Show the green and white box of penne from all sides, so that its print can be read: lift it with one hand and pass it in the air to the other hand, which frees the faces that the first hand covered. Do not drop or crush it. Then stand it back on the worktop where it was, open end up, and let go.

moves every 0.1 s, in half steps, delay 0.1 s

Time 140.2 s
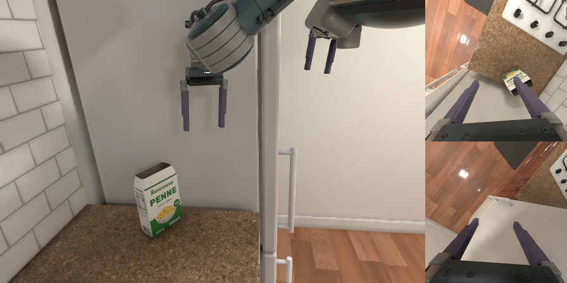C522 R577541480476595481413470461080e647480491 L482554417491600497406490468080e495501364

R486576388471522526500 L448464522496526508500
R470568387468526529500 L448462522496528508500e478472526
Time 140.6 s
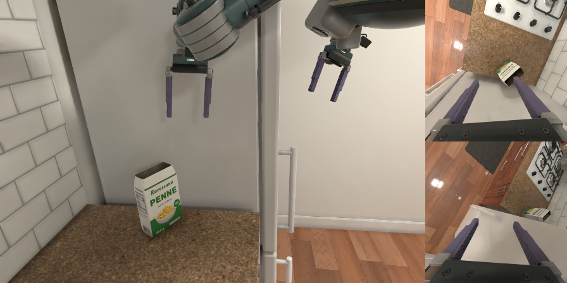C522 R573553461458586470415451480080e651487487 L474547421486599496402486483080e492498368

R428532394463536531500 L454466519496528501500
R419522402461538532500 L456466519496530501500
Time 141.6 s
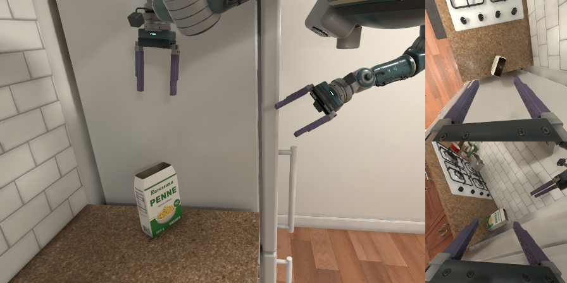C522 R534557426407527475463437568080e642523451 L455532428486599494407489535080e486487383

R453500488449530513500 L474478505492528495500
R460500489445526508500 L474478504492530495500
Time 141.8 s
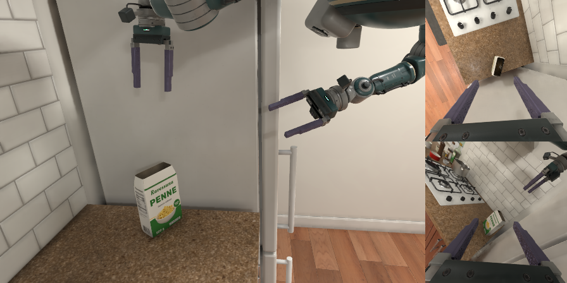C522 R531557425404520480472444578080e640524449 L453531428488599493409491541080e486486384

R466500494444520504500 L474478505494528496500
R470502494445516501500 L474478504494526496500
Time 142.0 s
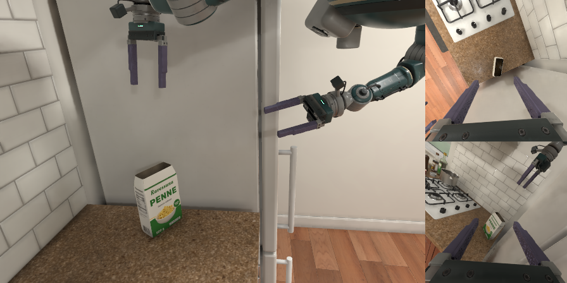C522 R526557424402514485481464591080e634526446 L450528429489599492415495552080e485483389

R476504498451512499500 L476480505494524496500
R480504499457508499500 L480482503495520498500
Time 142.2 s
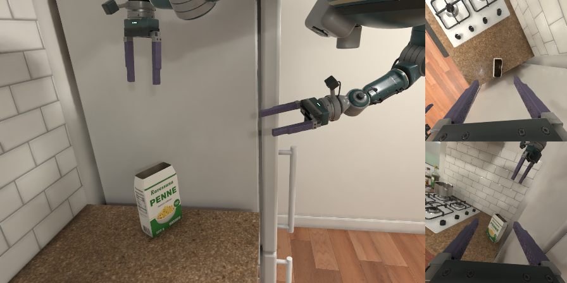C522 R524557423402512487485477596080e632526447 L448526429490599491418497557080e485482390

R485504499466506500500 L484488504497516497500
R489502500475504501500 L488490502497512499500
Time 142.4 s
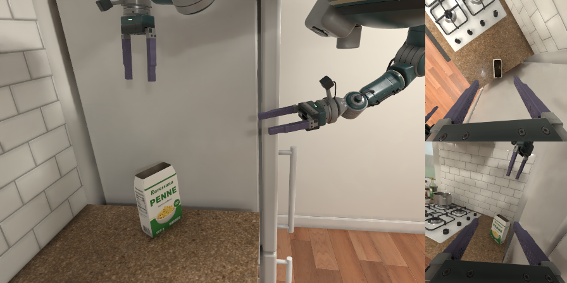C522 R522557423401509488488493599080e628527447 L446524429490599490423499564080e485479394

R493502498485504499500 L494494500497508499500
hold
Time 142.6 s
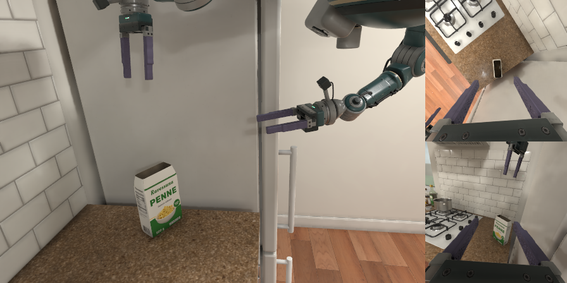C522 R521558423401509489489499599080e627527448 L445524429491599489425500566080e486478395

R499500498497500499500
hold
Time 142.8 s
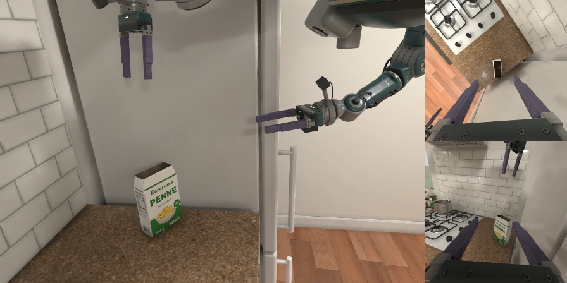C522 R521558423401509489489500599080e627527447 L445524429491599489425500566080e486477395

hold
hold
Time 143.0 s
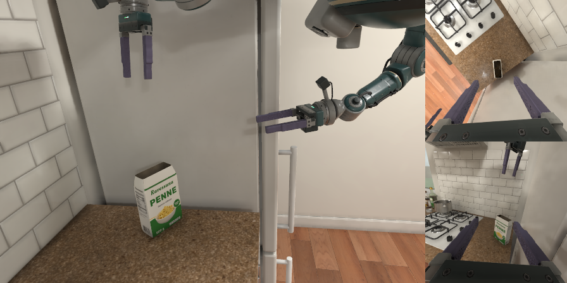C522 R521557423401509489489500599080e627527447 L445524429491599489425500566080e486477395

R500506500 L498506501
R500516500e498516501 L498516501e500516500
R500526500e500530500 L500528500e500528500
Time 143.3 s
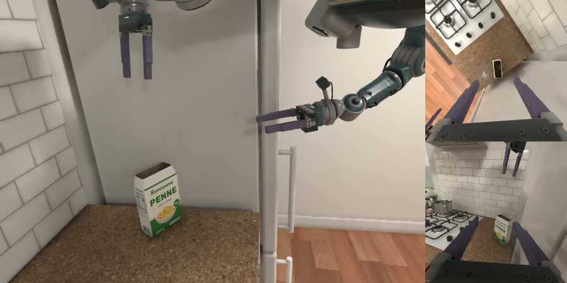C522 R521558423401509489489500599080e626527447 L445524429491599489425500566080e486478395

R500538500e502542499 L502538499e499542498
R500546500e498544501 L500544500e499544498
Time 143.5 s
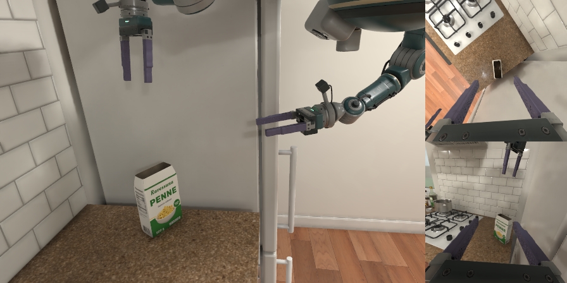C522 R521561423401509489489500599080e626531448 L445528429491599489425500566080e486482395

R500558500e493546503 L500556500e499552498
R500556500e494546502 L500556500e499550498
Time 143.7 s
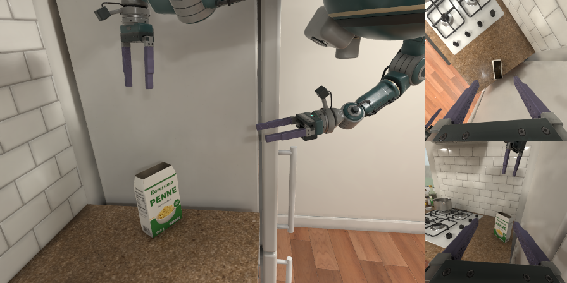C522 R521566423401509489489500599080e626536448 L445532429491599489425500566080e486487395

R500554500e496546500 L500554500e499550498
R500544500e500546500 L500544500e500546500
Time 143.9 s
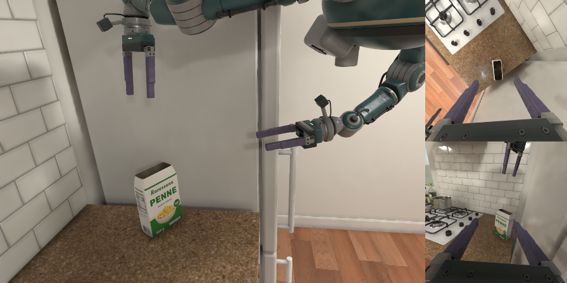C522 R521570423401509489489500599080e625538448 L445537429491599489425500566080e486489395

R500544500e500546500 L500544500e500546500
R501546502e500546500 L500546500e500546500
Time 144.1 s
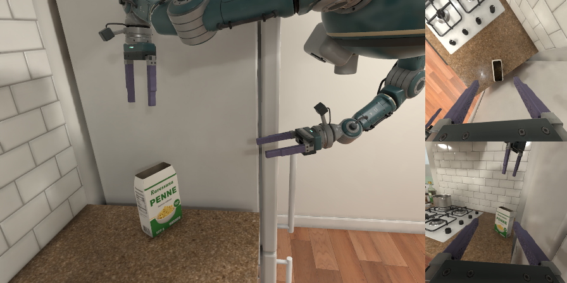C522 R521576423401509489489500599080e625544448 L445542429491599489425500566080e486496395

R500546500e500546500 L500546500e500546500
R500546500e498546501 L500546500e500546500
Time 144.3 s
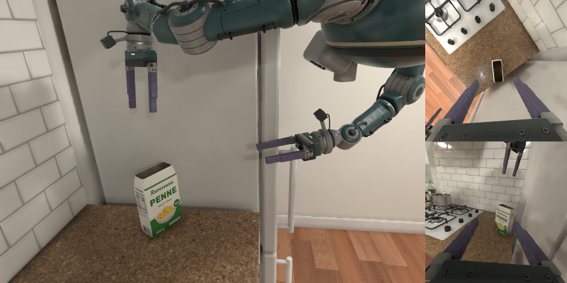C522 R521579423401509489489500599080e625547448 L445546429491599489425500566080e486498395

R500544500e500546500 L500544500e500546500
R501548502e500546500 L500548500e500548500
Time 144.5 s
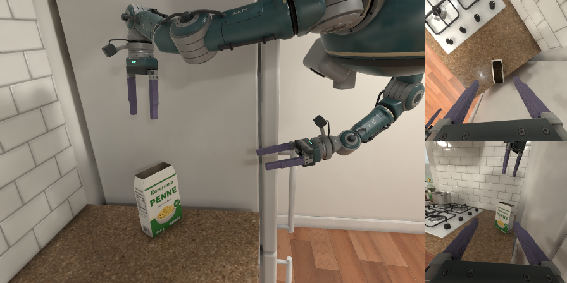C522 R521584423401509489489500599080e625551448 L445550429491599489425500566080e486503395

R500546500e499546498 L500544500e500546500
R500544500e502546499 L500542500e500544500
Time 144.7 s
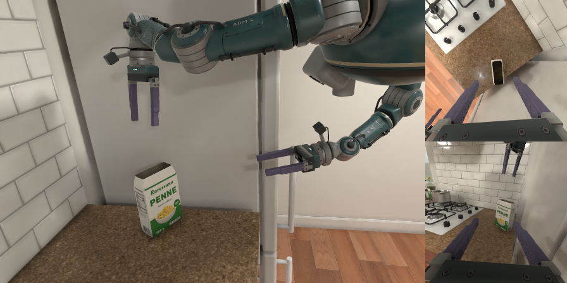C522 R521589423401509489489500599080e625558448 L445556429491599489425500566080e486510395

R500544500e502548499 L500544500e500544500
R500548500e500548500 L500550500e499548498
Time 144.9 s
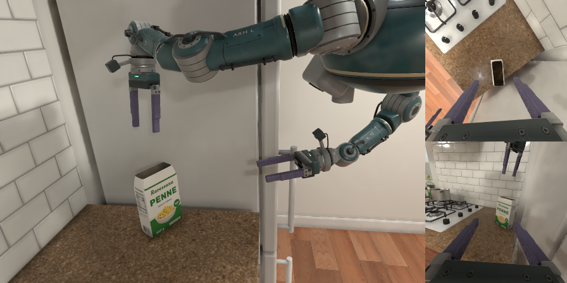C522 R521594423401509489489500599080e625562448 L445560429491599489425500566080e486514395

R500548500e498548501 L500548500e500548500
R500548500e498548501 L500548500e500548500
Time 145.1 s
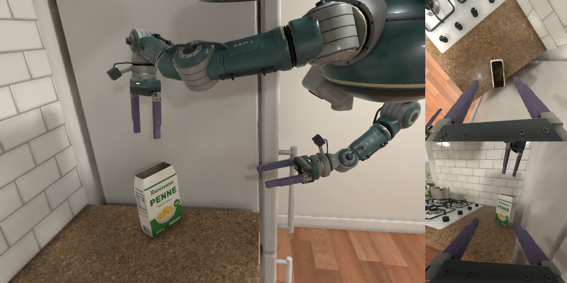C522 R521597423401509489489500599080e626565448 L445563429491599489425500566080e486516395

R500546500e500548500 L500546500e500548500
R500548500e499548498 L500546500e500548500
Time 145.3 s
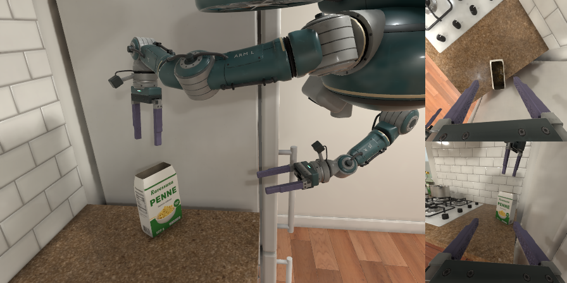C522 R521602423401509489489500599080e625569448 L445568429491599489425500566080e486521395

R500548500e499548498 L500546500e500548500
R500544500e502546499 L501544502e500546500
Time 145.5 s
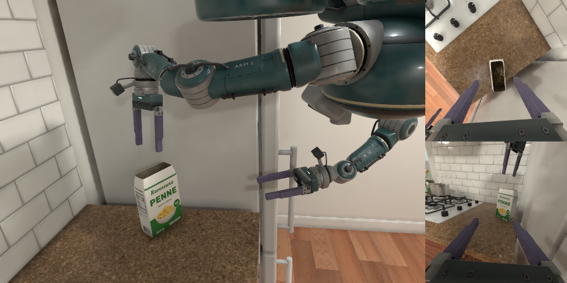C522 R521606423401509489489500599080e625574448 L445572429491599489425500566080e486525395

R500538500e506546498 L500540500e500542500
R500530500e509542496 L500530500e498536501
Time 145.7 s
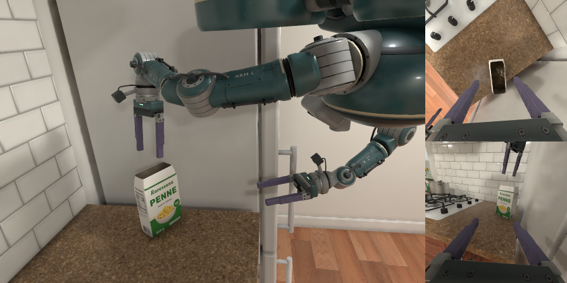C522 R521612423401509489489500599080e626581448 L445578429491599489425500566080e486532395

R500518500e506528498 L500518500e500522500
hold
